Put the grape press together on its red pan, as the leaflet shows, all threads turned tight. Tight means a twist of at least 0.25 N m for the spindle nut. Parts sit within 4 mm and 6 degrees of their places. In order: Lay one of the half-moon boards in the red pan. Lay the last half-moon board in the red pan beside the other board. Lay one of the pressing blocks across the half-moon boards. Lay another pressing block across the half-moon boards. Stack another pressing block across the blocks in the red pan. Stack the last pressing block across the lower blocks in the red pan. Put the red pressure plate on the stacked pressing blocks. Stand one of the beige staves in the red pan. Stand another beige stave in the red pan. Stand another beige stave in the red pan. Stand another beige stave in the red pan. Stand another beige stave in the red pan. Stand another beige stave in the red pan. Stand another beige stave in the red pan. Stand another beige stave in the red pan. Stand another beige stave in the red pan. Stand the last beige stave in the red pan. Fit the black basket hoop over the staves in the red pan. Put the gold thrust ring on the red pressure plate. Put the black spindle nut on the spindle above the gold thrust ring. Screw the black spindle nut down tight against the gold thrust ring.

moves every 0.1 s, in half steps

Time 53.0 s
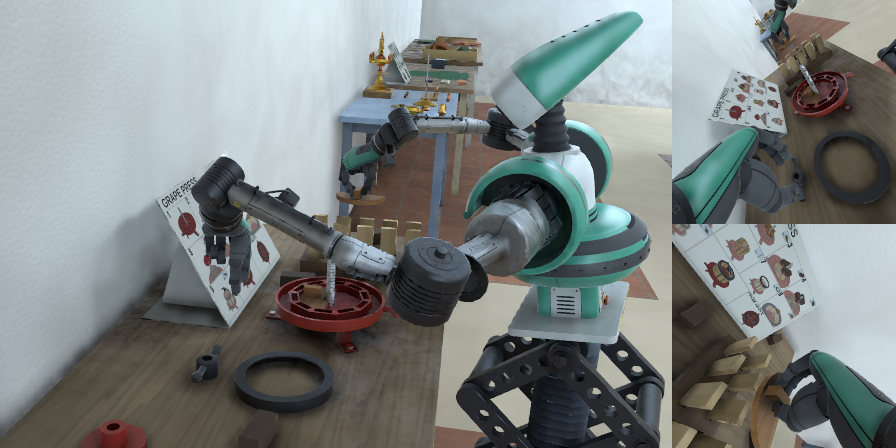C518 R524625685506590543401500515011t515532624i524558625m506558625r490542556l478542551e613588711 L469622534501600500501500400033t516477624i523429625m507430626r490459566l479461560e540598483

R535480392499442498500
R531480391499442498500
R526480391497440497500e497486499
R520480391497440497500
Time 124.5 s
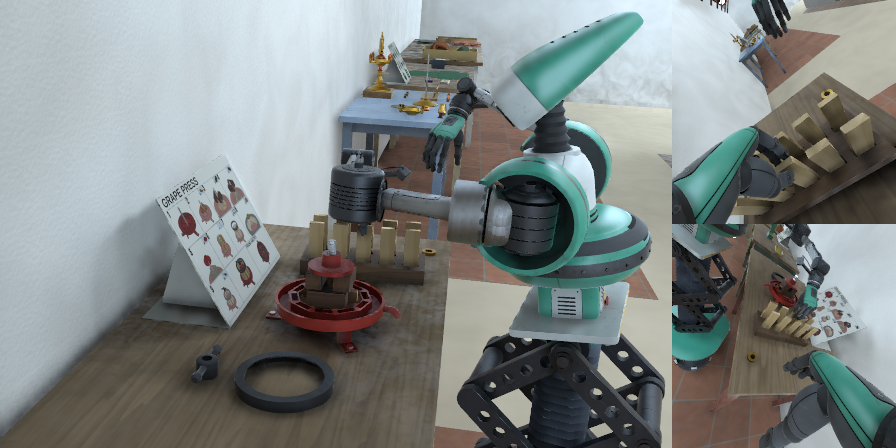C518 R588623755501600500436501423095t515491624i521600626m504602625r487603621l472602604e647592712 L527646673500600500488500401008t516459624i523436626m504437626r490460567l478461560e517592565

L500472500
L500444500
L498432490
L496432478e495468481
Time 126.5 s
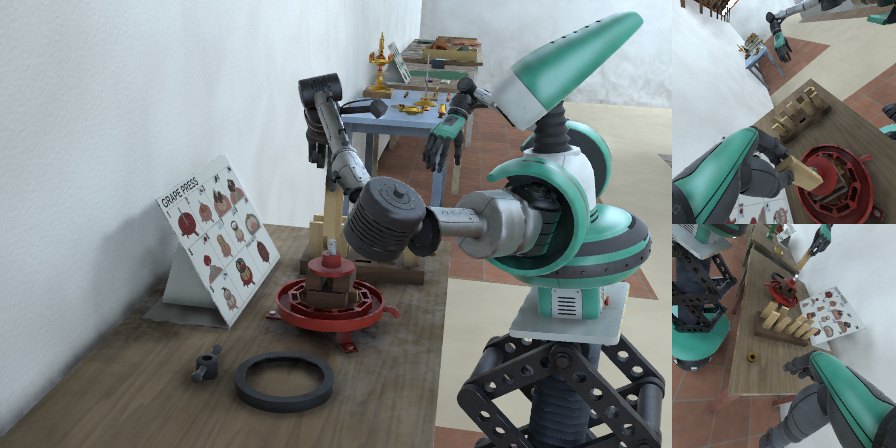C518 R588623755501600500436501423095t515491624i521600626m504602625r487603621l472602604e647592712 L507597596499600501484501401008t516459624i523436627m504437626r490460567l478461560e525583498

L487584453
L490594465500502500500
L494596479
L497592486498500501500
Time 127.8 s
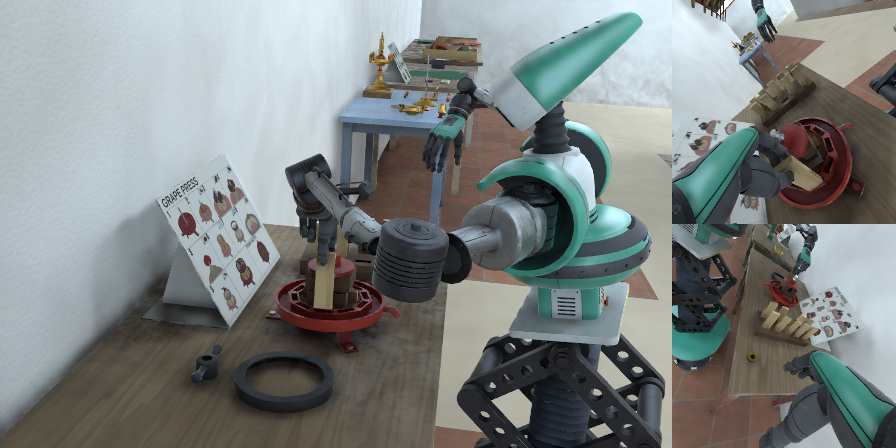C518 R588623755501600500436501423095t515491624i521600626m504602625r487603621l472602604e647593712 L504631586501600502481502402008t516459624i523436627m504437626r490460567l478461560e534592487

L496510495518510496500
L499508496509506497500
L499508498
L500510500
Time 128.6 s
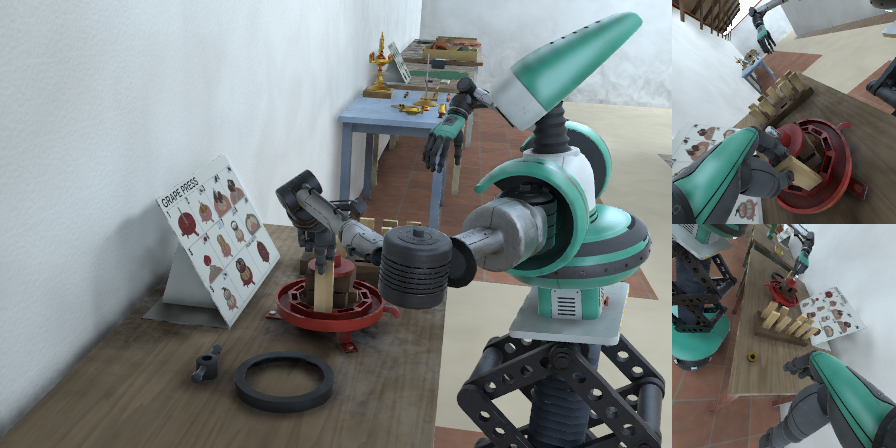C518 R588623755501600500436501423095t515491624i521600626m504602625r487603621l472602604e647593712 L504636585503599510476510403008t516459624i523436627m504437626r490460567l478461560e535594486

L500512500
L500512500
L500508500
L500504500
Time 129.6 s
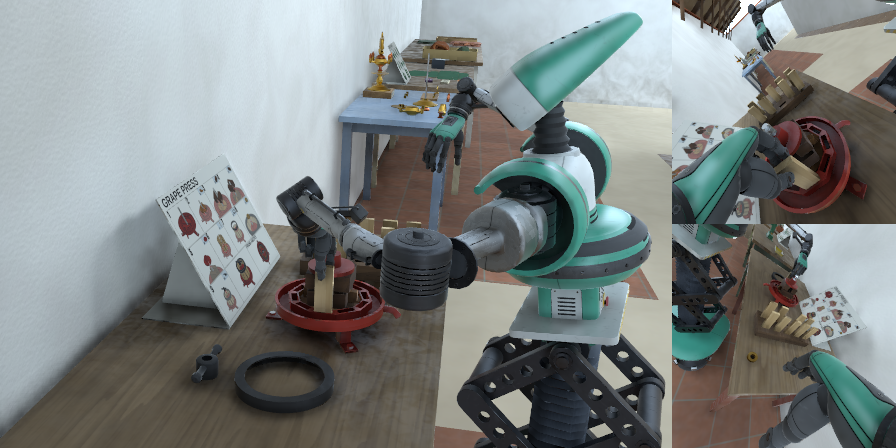C518 R588623755501600500436501423095t515491624i521600626m504602625r487603621l472602604e647593712 L504638585503599510477510403009t515461625i523436627m504437626r490460567l478461560e535595486

Lt501501500i500497500m500497500
Lt500502500i500497500m500497500
Lt500510500i500495500m500494500
L500494500t500514500i500494499m501492500
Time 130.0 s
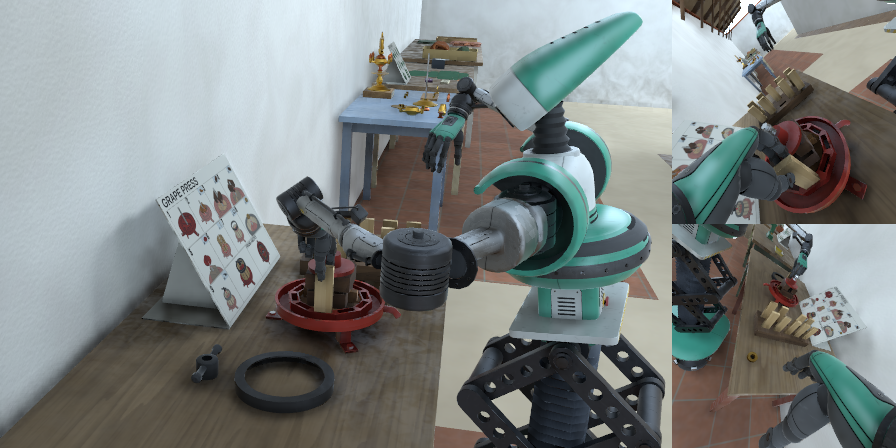C518 R588623755501600500436501423095t515491624i521600626m504602625r487603621l472602604e647593712 L504638585503599510477510403017t515464625i523431627m504432626r490460567l478461560e535595486

L500468500t500512500i500497499m502495499
L501440504500502500500i501501499m502500499
L502426518m501503500
L504426535
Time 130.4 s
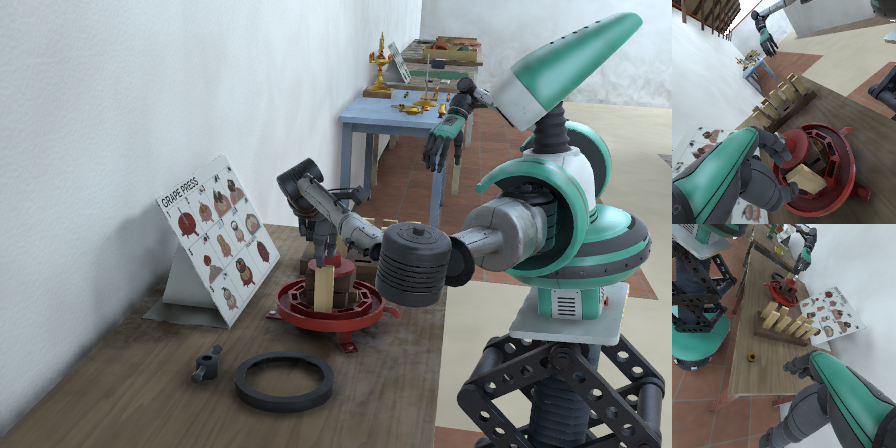C518 R588623755501600500436501423095t515491624i521600626m504602625r487603621l472602604e647593712 L504628587503599510476510403031t515475625i524430625m506429625r490460567l478461560e534593487

L506438553498498501500i500501500m500502500
L507454572498496501500e457482552
L511474594498496501500e449476571
L512488610496496501500
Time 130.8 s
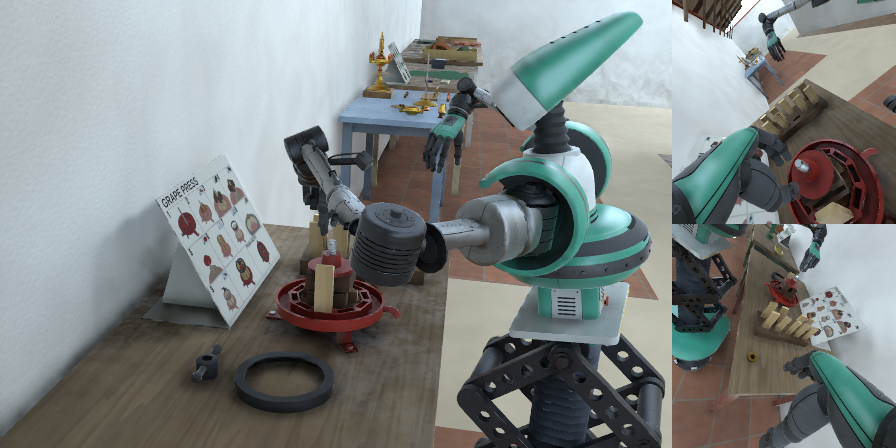C518 R588623755501600500436501423095t515491624i521600626m504602625r487603621l472602604e647592712 L505618602503600508478508403030t515475625i524431625m506431625r490460567l478461560e525589498

L513504619496496501500
L512516621496496501500
L512524621496496501500e463492605
L512530621499496503500e473490608
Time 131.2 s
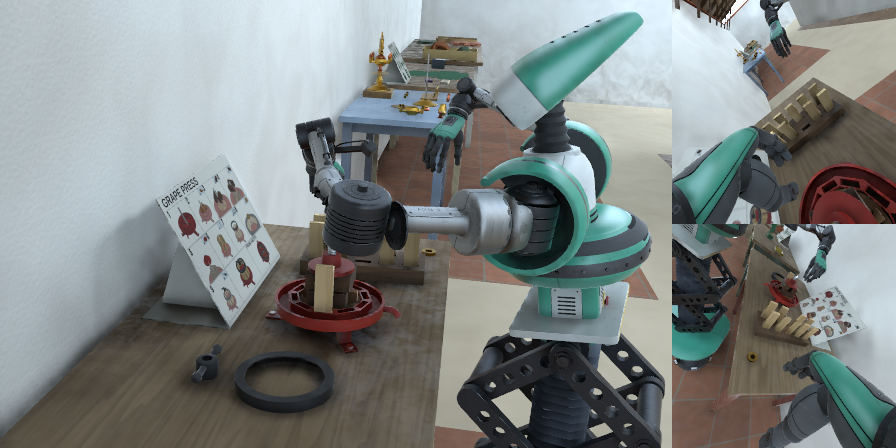C518 R588623755501600500436501423095t515491624i521600626m504602625r487603621l472602604e647592712 L508621627502600504481504402030t515475625i524431625m506431625r490460567l478461560e515587520

L513532619499496503500
L513532619499494503500
L513536619498494501500
L512534617498496501500e509504614
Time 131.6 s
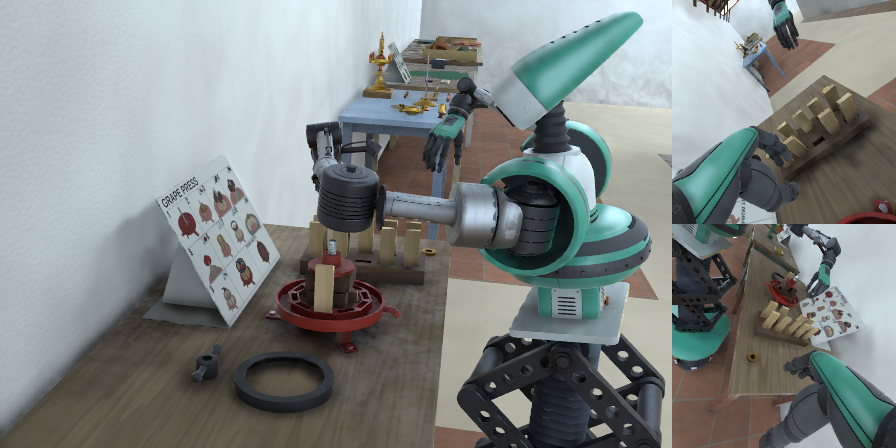C518 R588623755501600500436501423095t515491624i521600626m504602625r487603621l472602604e647592712 L511627652501600502484502401030t515475625i524431625m506431625r490460567l478461560e513587545

L510534605499496503500e517502605
L509530590499496503500e521506594
L507528568499498503500e521510571
L505526549501498502500
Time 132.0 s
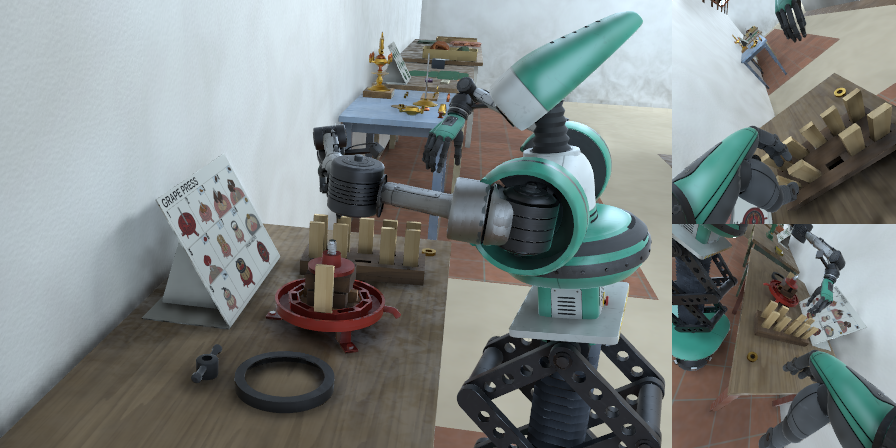C518 R588623755501600500436501423095t515491624i521600626m504602625r487603621l472602604e647592712 L513634671501600499486499401030t515475625i524431625m506431625r490460567l478461560e517588565

L501516525
hold
L500500500501500502500
hold
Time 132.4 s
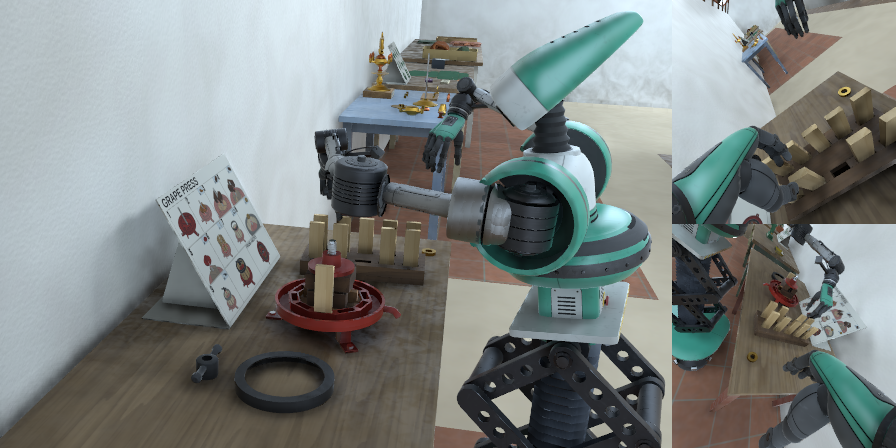C518 R588623755501600500436501423095t515491624i521600626m504602625r487603621l472602604e647592712 L513636675500600500487500401030t515475625i524431625m506431625r490460567l478461560e518589568

L500502500
L497514499500498500500
L497528499
L499536498501498502500
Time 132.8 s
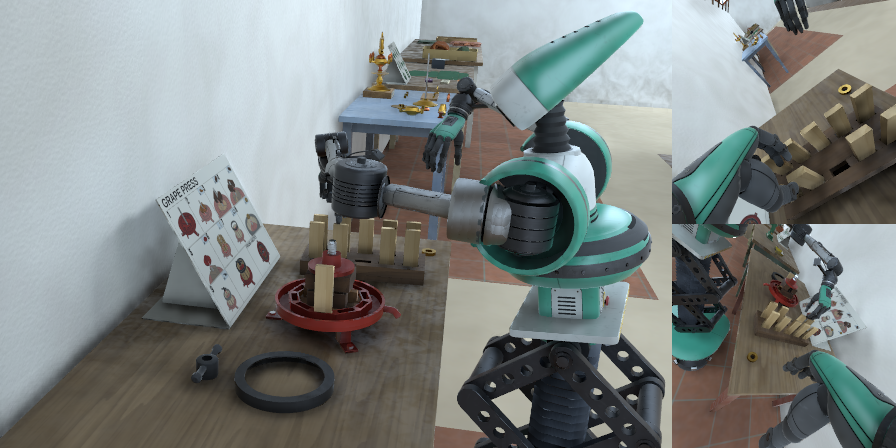C518 R588623755501600500436501423095t515491624i521600626m504602625r487603621l472602604e647592712 L513638675500600499487499401030t515475625i524431625m506431625r490460567l478461560e518591568

L501536497
L502530499
L500522500
L500512500
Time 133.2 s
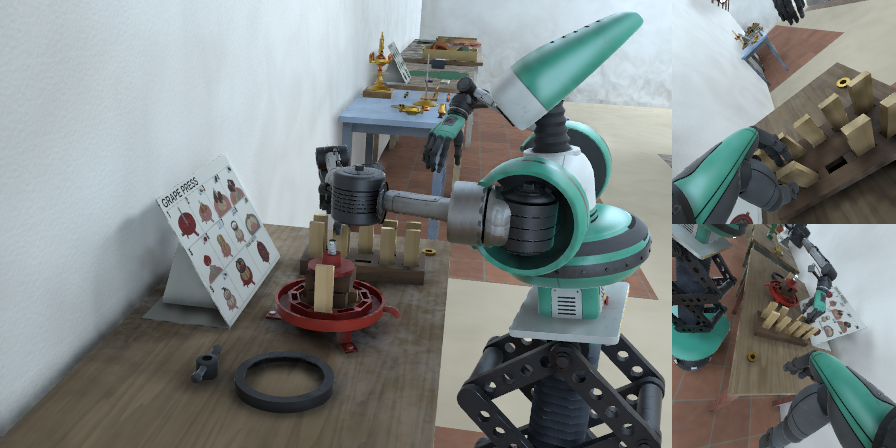C518 R588623755501600500436501423095t515491624i521600626m504602625r487603621l472602604e647592712 L513645675499600500488500401030t515475625i524431625m506431625r490460567l478461560e518594568

hold
hold
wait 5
Lt500493500i498503500m498503500
hold
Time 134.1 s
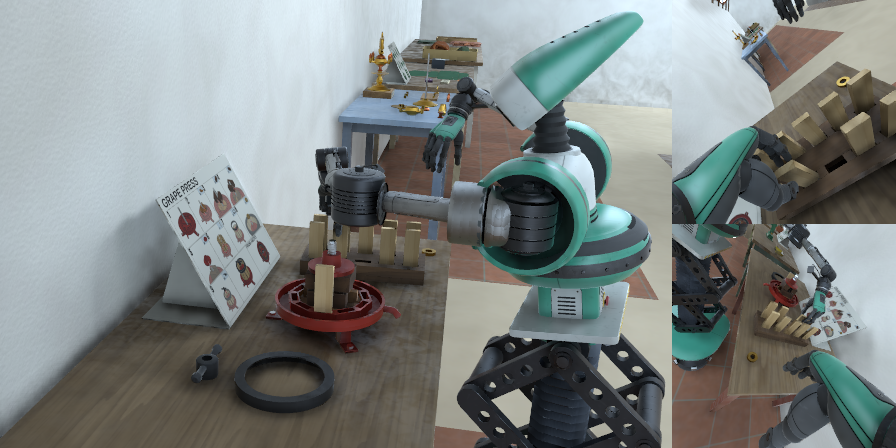C518 R588623755501600500436501423095t515491624i521600626m504602625r487603621l472602604e647592712 L513646675499600500488500401028t515474625i523431625m505431625r490460567l478461560e518594568

Lt500492500i499503500m498504500
Lt501492499i500503500m499504500
Lt501491499i500503500m500504500
Lt501491498i500503500m500505499
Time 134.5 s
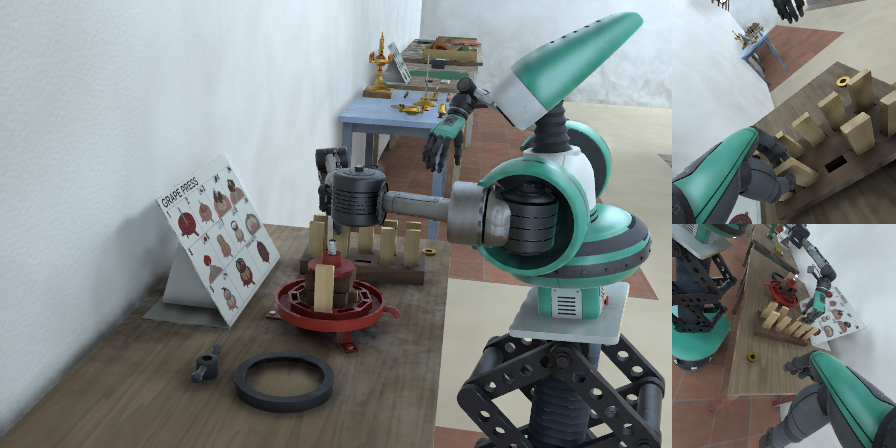C518 R588623755501600500436501423095t515491624i521600626m504602625r487603621l472602604e647592712 L513646675499600500488500401011t516462624i522436625m504437625r490460567l478461560e518594568

Lt501493499i500503500m500505499
Lt501492499i500503500m500505499
Lt500490498i499503500
Lt500488496i499503500
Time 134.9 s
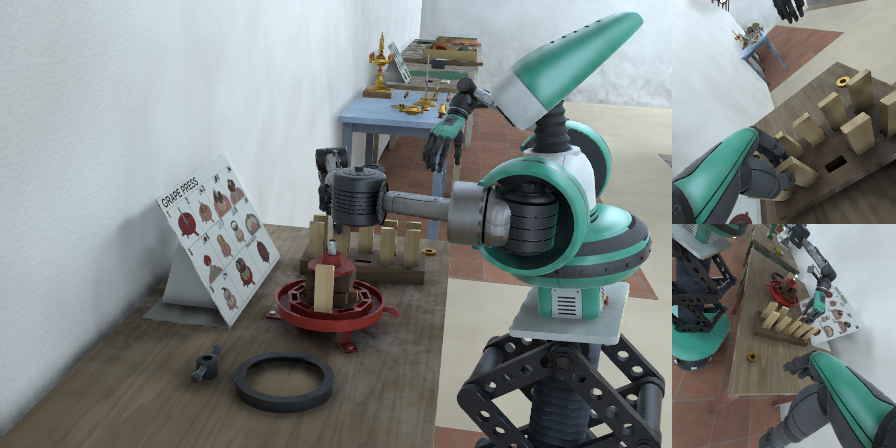C518 R588623755501600500436501423095t515491624i521600626m504602625r487603621l472602604e647592712 L513646675499600500488500401008t517460625i522437626m503438626r490460567l478461560e518594568

Lt499488496m501505498
Li499504499
Lt499489496
hold
L501482497
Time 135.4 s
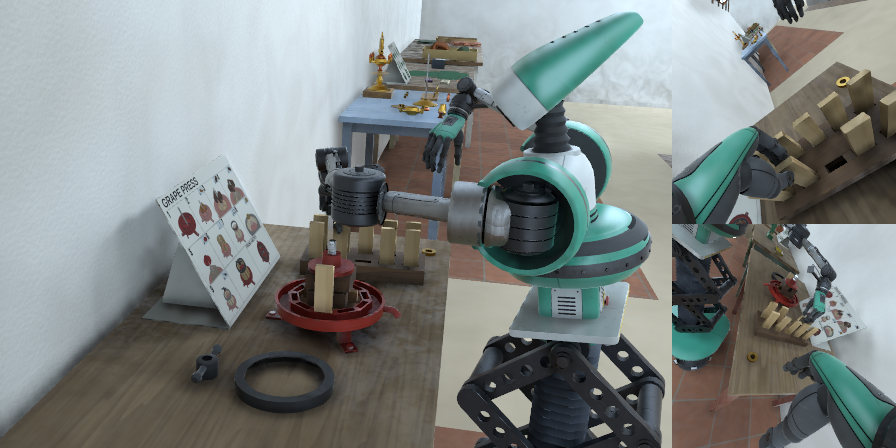C518 R588623755501600500436501423095t515491624i521600626m504602625r487603621l472602604e647592712 L513646675499600500488500401008t516459624i521436626m504437626r490460567l478461560e518594568

L502452499e500472500
L498426494500496500500e499458496
L496418484500488500500e495454487
L493422469499476498500e492450465
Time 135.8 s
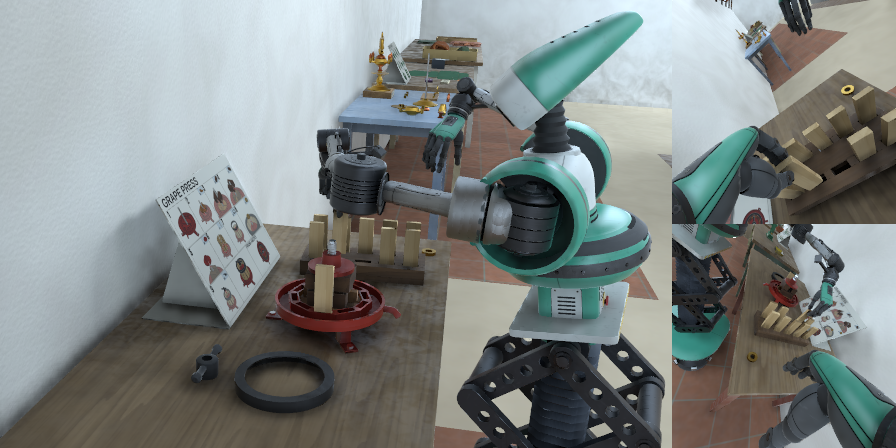C518 R588623755501600500436501423095t515491624i521600626m504602625r487603621l472602604e647592712 L512633673499600500492500400008t516459624i521436626m504437626r490460567l478461560e517587566

L487432453499464498500
L482442438500452500500
L482448426500442500500
L480456420500438500500
